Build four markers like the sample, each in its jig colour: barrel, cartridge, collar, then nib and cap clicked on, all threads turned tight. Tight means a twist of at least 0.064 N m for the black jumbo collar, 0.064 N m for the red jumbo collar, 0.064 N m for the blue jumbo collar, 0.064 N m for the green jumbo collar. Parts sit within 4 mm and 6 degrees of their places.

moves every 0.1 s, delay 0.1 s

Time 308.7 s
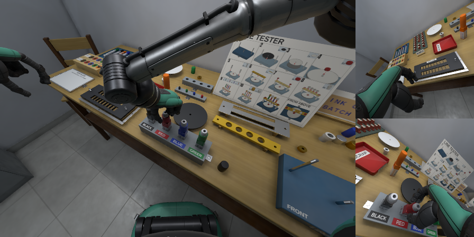C551 R492577319500600499557501582033t516523624i524570625m506571625r490542557l478541553e555499295 L394556329500600500484500401047t515484624i524423625m507422626r490460566l479461560e375531225

R501500499500449501500r500498506e546498494
R501500499500449501500r500499505l500500503
R501500499500449501500l500500502e548508491
R501500500500449501500l500500502
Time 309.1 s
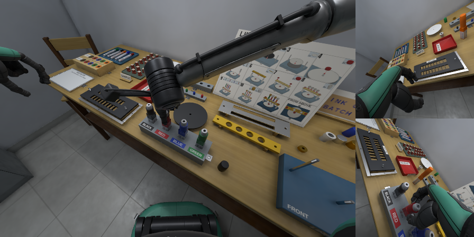C551 R492577319500600499484501599035t515522624i524571625m506572625r490540564l478540558e574498293 L394555329500600500484500401047t515484624i524423625m507422626r490460566l479461560e375531225

R501500500500452501500r500500501e538512490
R501500500500455501500
R501500501500458501500
R501500502499461501500
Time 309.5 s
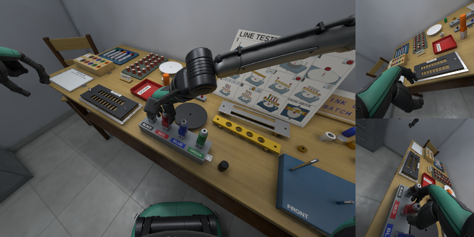C551 R492577319501600500423500564035t515522624i524571625m506572625r490540566l478539560e590503289 L394555329500600501484500401047t515484624i524423625m507422626r490460566l479461560e375531225

R500500502499463501500
R500500502499462501500
R501500501500461501500
R501500501500457501500
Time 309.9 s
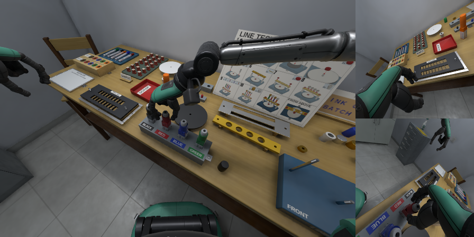C551 R493577319501600500401501512035t515522624i524571625m506572625r490540566l478539560e595513291 L394555329500600500484500401047t515484624i524423625m507422626r490460566l479461560e375531225

R501501500500452501500
R500501500500449501500e470522517
R500500501500449500500
R499500501500448500500e454508516
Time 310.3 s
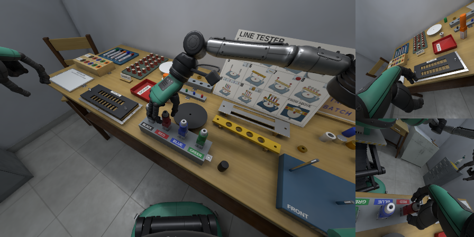C551 R493577319500600500417500444035t515521624i524571625m506572625r490540566l478539560e587526297 L394555329500600500484500401047t515484624i524423625m507422626r490460566l479461560e375531225

R499501500500448500500
R500500500501453500500
R500500500501463500500e465498505
R500500500501475499500
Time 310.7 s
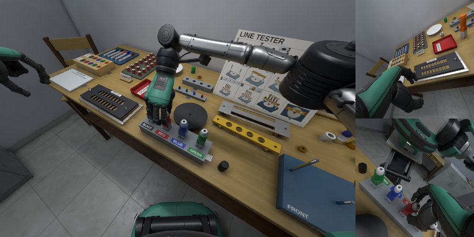C551 R493577319499600499474499403035t515522624i524571625m506572625r490540566l478539560e569530302 L394556329500600500484500401047t515484624i524423625m507422626r490460566l479461560e375531225

hold
R501500500501497499500
hold
hold
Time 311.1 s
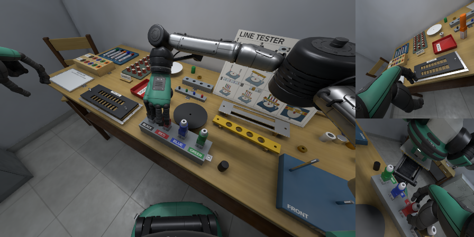C551 R493577319500600500490500400035t515522624i524571625m506572625r490540566l478539560e562529303 L394556329500600500484500401047t515484624i524423625m507422626r490460566l479461560e375531225

hold
hold
hold
R500500501
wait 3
